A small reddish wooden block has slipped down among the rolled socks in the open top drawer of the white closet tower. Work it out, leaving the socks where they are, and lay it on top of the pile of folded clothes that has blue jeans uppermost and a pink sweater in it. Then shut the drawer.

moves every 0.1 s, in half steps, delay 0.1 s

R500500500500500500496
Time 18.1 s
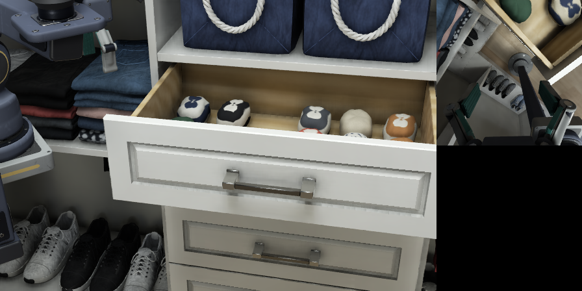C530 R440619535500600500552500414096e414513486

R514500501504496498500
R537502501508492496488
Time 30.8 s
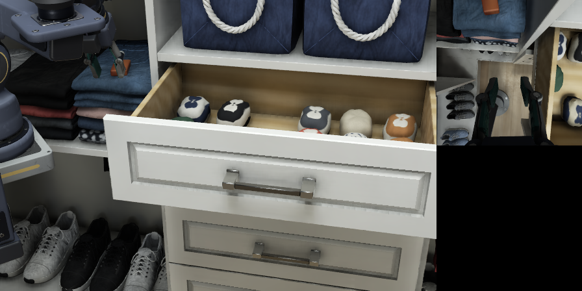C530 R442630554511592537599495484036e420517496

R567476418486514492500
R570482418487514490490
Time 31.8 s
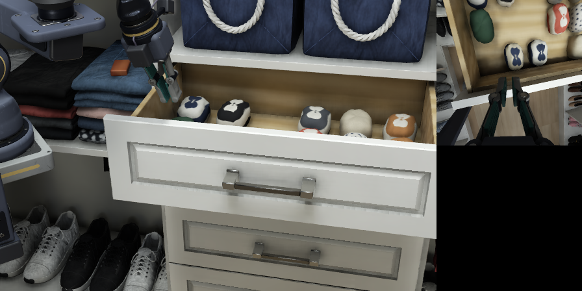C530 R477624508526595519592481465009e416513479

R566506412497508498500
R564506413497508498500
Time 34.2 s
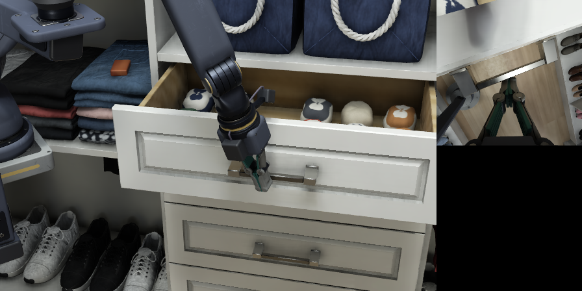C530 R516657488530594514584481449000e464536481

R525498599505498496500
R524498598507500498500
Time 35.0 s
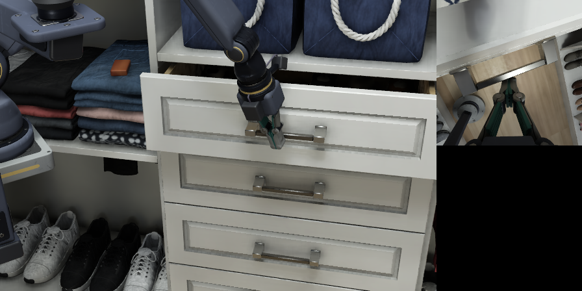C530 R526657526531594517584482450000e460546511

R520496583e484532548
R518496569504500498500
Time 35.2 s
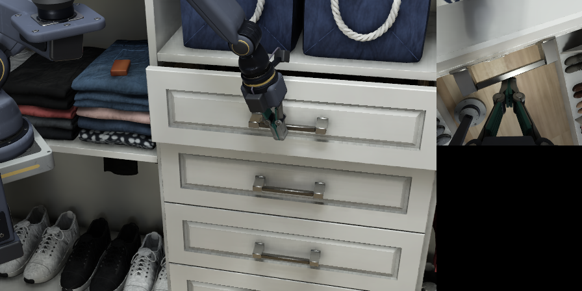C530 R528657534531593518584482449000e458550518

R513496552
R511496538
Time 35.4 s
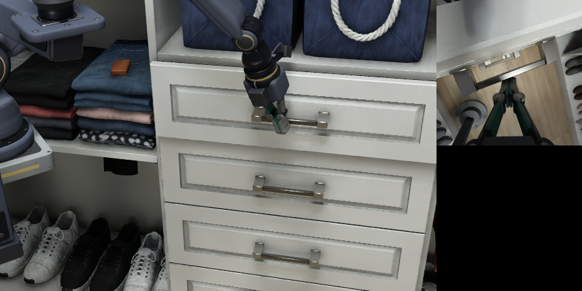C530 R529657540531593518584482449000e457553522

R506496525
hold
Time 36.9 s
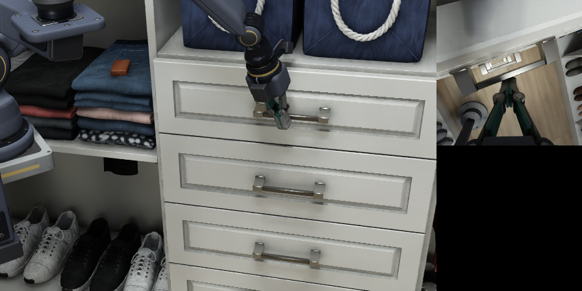C530 R530657544531593518584482449000e456556525

R500498500503500500500
hold
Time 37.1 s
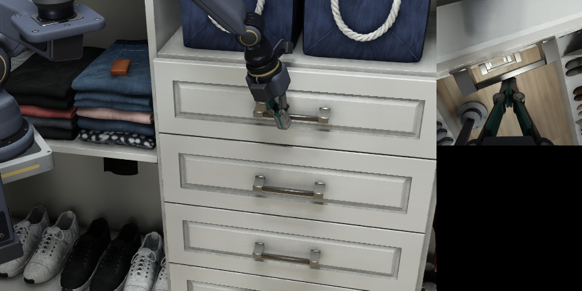C530 R530657544531593518584482450000e456556525

hold
hold
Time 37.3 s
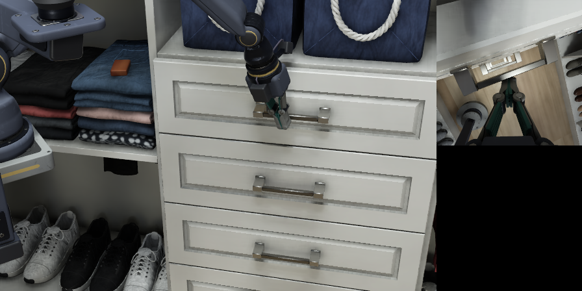C530 R530657544531593519584482449000e456555524

hold
R498494483502500497540
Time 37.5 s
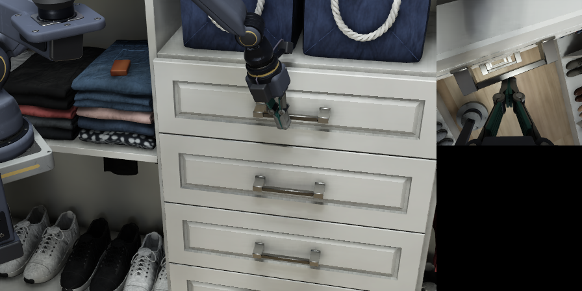C530 R530657544531593519584482449000e456555524

R491492466502500497540
R482486451500500500540
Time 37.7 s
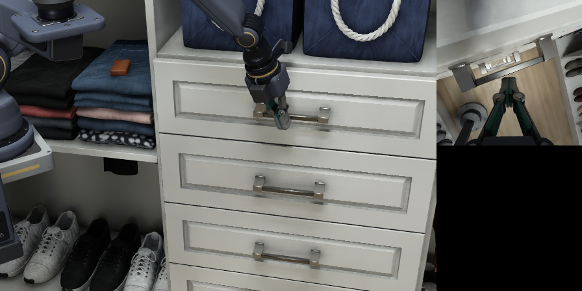C530 R530656541532593520584481449000e456554523

R473478442500500500540
R468472443502500501540
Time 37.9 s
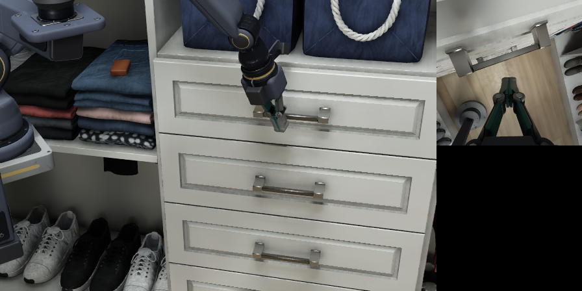C530 R527654536532593520584481449000e457550519

R465468446499500502540
R466468449499500502540
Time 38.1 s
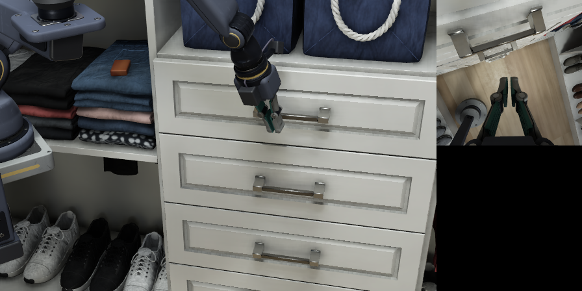C530 R523651529532592520584482449008e456544513

R466470452500500500540
R475476461500500500540
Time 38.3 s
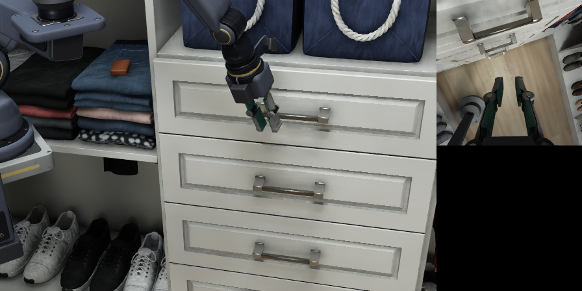C530 R520647524532592520584482449026e454538509

R482484474499500502540e486482489
R491492488499500502540e492494501
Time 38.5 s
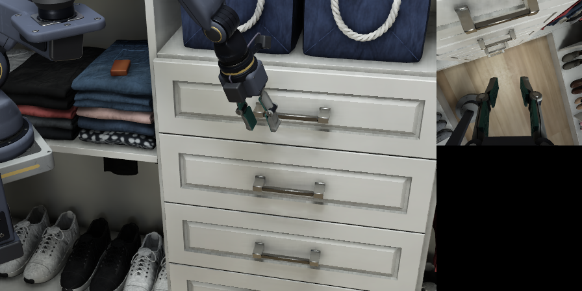C530 R517644520533592520584481449043e452534504

R497498498500500500540e498500503
R500500500500500500539e500500503
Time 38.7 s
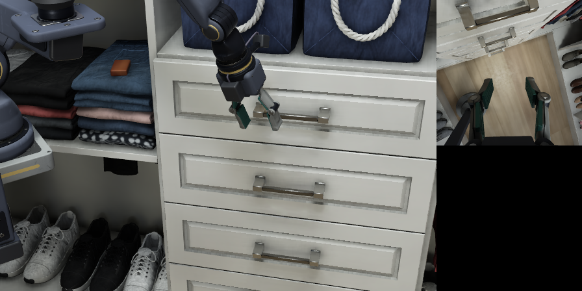C530 R516644519532593520584482449061e451533504

hold
hold
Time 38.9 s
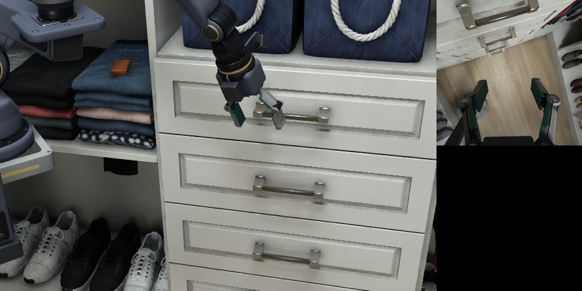C530 R516644519532593520584482449079e451533504

hold
hold
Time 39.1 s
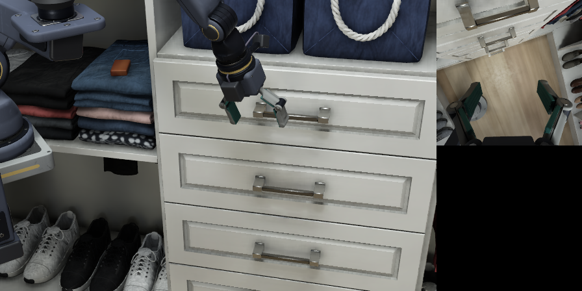C530 R516644519532593520584482449095e451533504

hold
hold
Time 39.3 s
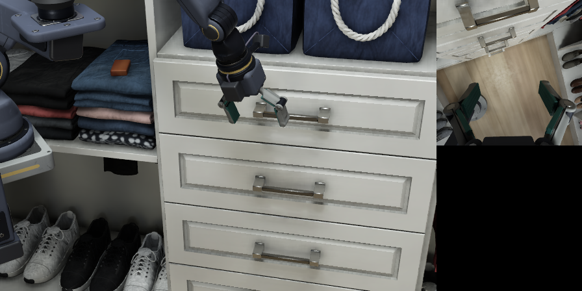C530 R516644519532593520584482449096e451533505

hold
hold
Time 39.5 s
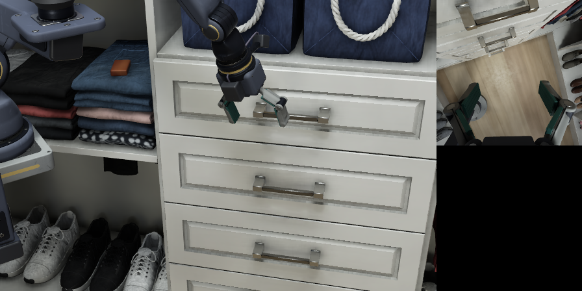C530 R516644519532593520584482449096e451533505

hold
hold
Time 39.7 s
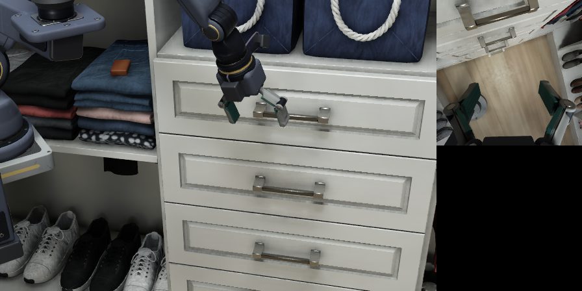C530 R516644519532593520584482449096e451533505

hold
hold
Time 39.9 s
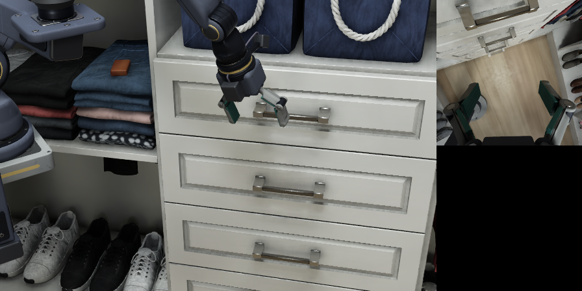C530 R516644519532593520584482449096e451533505

done
